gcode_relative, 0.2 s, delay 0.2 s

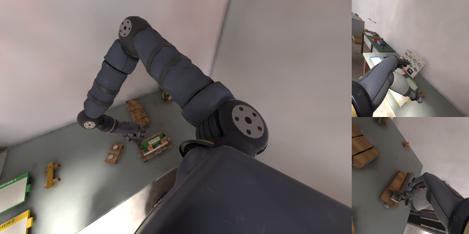R 405 -190 968, -23 11 -97, -41 -91 -1, 21, tips 14 28 124, 24 64 125, 6 64 125, -10 43 57, -22 42 51. L 360 400 1288, 66 -62 -43, -73 -66 -17, 96, tips 15 12 123, 21 -106 124, 4 -106 125, -13 -107 122, -28 -104 102. Base. Head -57 52. Camera 91 -63 1489, 34 -52 -78, -84 -54 0

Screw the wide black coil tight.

T1 G91 G1 X0.4 Y0.3 Z-0.1 A5.1 B-3.5 C22.8 S31.3
T1 M100 (index) 0.0 1.1 -0.1
T1 M100 (middle) 0.0 1.2 -0.1
T1 M100 (ring) 0.1 -2.1 2.9
T1 M100 (little) -0.4 -1.0 2.6
